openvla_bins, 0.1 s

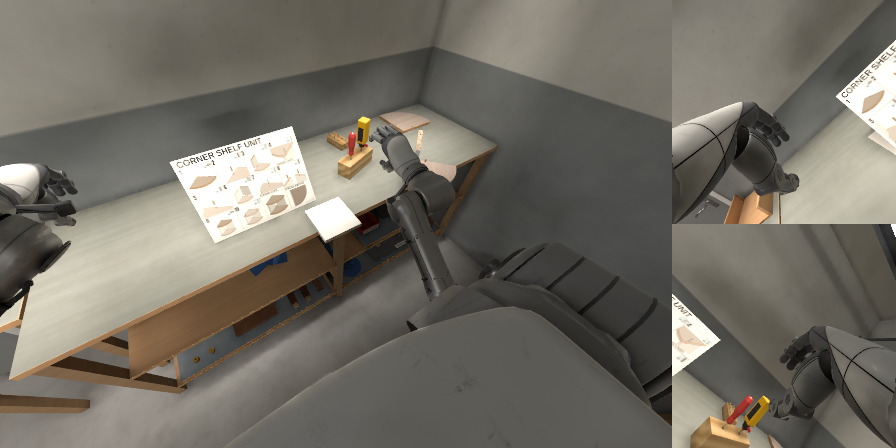R 126 -214 683, -22 -30 93, -35 -86 -36, 57, tips 13 15 134, 25 90 135, 7 87 135, -11 88 131. L -550 -39 472, -33 35 88, 40 89 -21, 53, tips 13 -16 134, 25 -85 135, 6 -86 135, -11 -86 131. Base. Head -32 50. Camera 699, 0 -64 -77

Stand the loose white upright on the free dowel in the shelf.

121 144 129 138 118 130 121 128 125 128 128 130 128 128 125 128 128 126 128 128 128 128 128 128 128 133 128 128 128 128 128 128 128 128 128 128 128 128 128 128 128 128 128
